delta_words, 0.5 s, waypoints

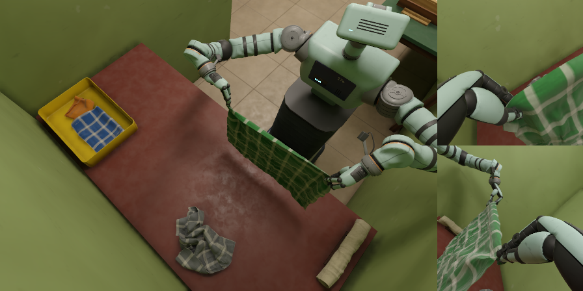R 43 785 521, 32 82 -47, 47 -57 -67, 0, tips 12 37 105, 19 38 104, 5 45 108. L 358 782 226, -36 93 11, 67 17 72, 0, tips 13 -34 105, 19 -41 105, 3 -38 105. Base. Camera 1178, 1 91 40, 100 -1 0

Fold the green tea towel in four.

R down 1 tipaway 0t502520492i497491496m499488493 L down 2 tipaway 0t502480491i496514493m501505497 B500500500
